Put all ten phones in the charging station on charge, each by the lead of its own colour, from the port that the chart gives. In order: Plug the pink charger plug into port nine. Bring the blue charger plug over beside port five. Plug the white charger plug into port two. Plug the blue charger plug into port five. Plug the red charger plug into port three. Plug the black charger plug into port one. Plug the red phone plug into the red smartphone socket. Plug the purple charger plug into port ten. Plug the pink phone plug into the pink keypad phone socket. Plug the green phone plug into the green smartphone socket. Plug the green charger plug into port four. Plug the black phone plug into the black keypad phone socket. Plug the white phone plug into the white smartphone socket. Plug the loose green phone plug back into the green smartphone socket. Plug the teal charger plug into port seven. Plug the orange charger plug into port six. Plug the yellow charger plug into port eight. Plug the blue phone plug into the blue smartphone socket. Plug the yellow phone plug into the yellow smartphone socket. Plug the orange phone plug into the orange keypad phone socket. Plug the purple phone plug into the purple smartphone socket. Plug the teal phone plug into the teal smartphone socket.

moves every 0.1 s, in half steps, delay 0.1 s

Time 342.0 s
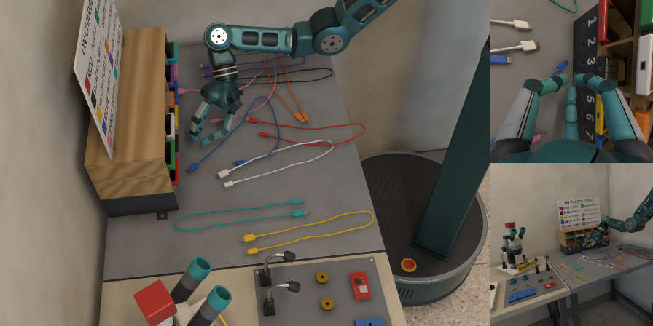C552 R458752465450566445414463534011t500486653i512507652m488507652e537711508

Rt500496499i502501500m497502499
hold
Rt500496499
Rt500494500m496502500
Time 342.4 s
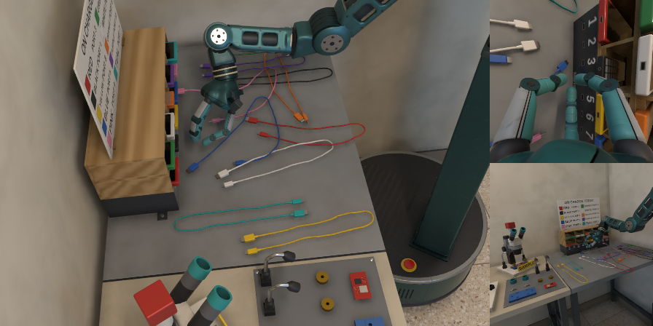C552 R458753465450567445414463534017t500482652i513508652m486508651e537711508

Rt500494501m496502501
Rm495503501
hold
hold
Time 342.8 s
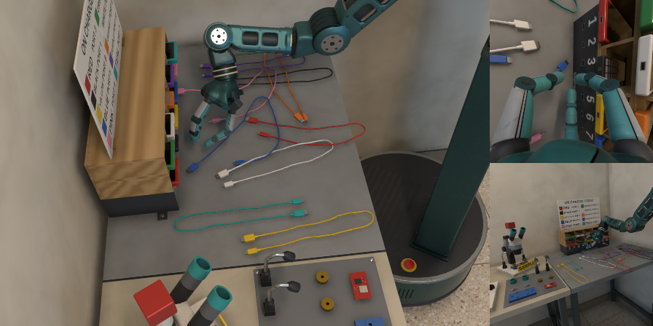C552 R458752465450567445414463534024t500477652i514508652m481511652e537711508

hold
R492516483500502500500
R483532466
R479540457500502500500
